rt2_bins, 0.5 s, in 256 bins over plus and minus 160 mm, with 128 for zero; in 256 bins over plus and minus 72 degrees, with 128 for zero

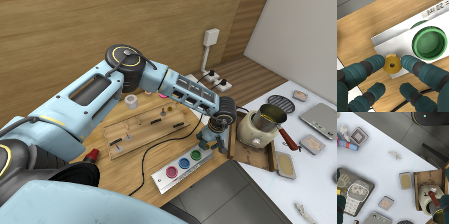R 271 -412 470, 0 0 -100, 0 100 0, 112, tips 19 -66 131, 19 66 131, -19 66 131, -19 -66 131. L 430 -5 79, 0 0 -100, -53 85 0, 16, tips 18 16 131, 19 -16 131, -19 -16 131, -19 16 131. Base. Head 26 51. Camera 121 31 627, 56 27 -78, 44 -90 0

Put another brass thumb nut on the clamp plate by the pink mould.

0 128 128 128 128 128 128 0 128 128 128 128 128 128 128 128 128 128 128 128 136 143 136 128 128 153 173 128 136 128 128 120 128 128 120 128 128 136 128 128 128 128 128 128
